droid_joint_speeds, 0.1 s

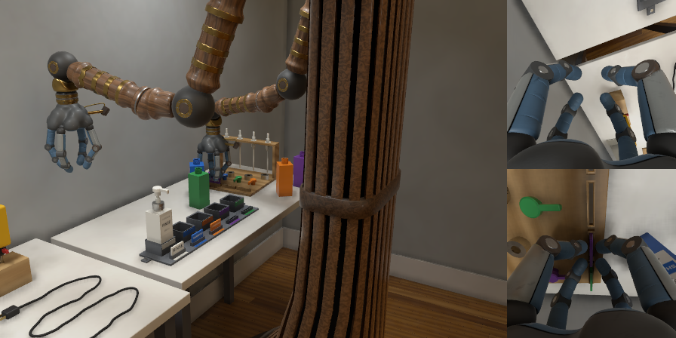R joints -1 11 12 66 -2 -77 -59, 596 -312 57, 0 0 -100, 66 75 0, 26, tips 0 -23 179, 23 0 179, 0 23 179, -23 0 179. L joints 30 13 -20 95 5 -107 17, 615 363 281, 0 0 -100, -91 -43 0, 50, tips 0 35 178, 34 0 179, 0 -35 179, -35 0 179. Torso joints 688. Base. Camera -548 1271 698, 49 -82 -30, -86 -52 0

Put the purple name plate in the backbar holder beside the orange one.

[0.03, 0.06, 0.01, -0.18, -0.01, 0.13, -0.02, 0.87, 0.000, 0.000, 0.000, 0.000, 0.000, 0.000, 0.000, 0.000, 0.000, 0.000, 0.000, 0.000, 0.00, 0.00, 0.00, 0.00, 0.00, 0.00, 0.00, 0.74, 0.000, 0.000, 0.000, 0.000, 0.000, 0.000, 0.000, 0.000, 0.000, 0.000, 0.000, 0.000, 0.000, 0.000, 0.000, 0.00]
